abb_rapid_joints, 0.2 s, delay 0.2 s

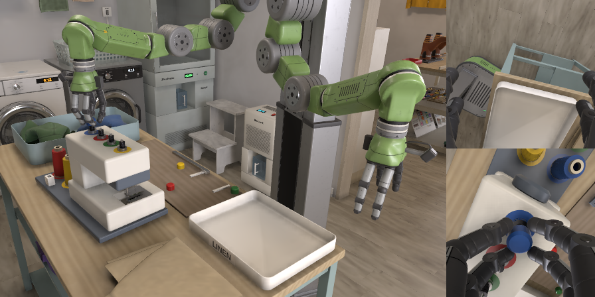R joints -20 41 33 30 132 132 -83, 631 9 1046, 0 0 -100, -58 -82 0, 14, tips 19 -15 147, 18 15 147, -18 15 147, -18 -16 146. L joints 95 -20 72 62 118 150 -124, 47 587 997, 0 0 -100, 84 55 0, 126, tips 18 74 147, 18 -74 147, -18 -74 147, -18 74 147. Torso joints 809. Base. Camera 619 1169 1422, -31 -87 -39, -94 33 1
T_ROB_R: MoveAbsJ [-20.5,41.0,33.4,30.1,131.7,131.9,-82.7], vmax, fine, tool0;
T_ROB_R: g_MoveTo 13.9;
T_ROB_R: Set_thumb [18.7,-14.7,146.6];
T_ROB_R: Set_index [18.4,15.2,146.7];
T_ROB_R: Set_middle [-18.4,15.2,146.6];
T_ROB_R: Set_ring [-18.4,-15.5,146.5];
T_ROB_L: MoveAbsJ [95.2,-20.4,72.0,61.9,118.2,150.0,-123.8], vmax, fine, tool0;
T_ROB_L: g_MoveTo 126.1;
T_ROB_L: Set_thumb [18.4,74.0,146.6];
T_ROB_L: Set_index [18.4,-74.1,146.5];
T_ROB_L: Set_middle [-18.4,-74.1,146.5];
T_ROB_L: Set_ring [-18.4,74.1,146.5];
Set_torso [808.6];
Set_base [0.0,0.0,0.0];

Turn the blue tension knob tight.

T_ROB_R: MoveAbsJ [-20.4,40.6,39.8,20.7,135.4,126.4,-134.2], vmax, fine, tool0;
T_ROB_R: g_MoveTo 13.7;
T_ROB_R: Set_index [18.4,15.4,147.4];
T_ROB_R: Set_middle [-18.4,15.5,146.5];
T_ROB_R: Set_ring [-18.4,-15.4,146.5];
Set_base [0.1,-0.1,0.0];
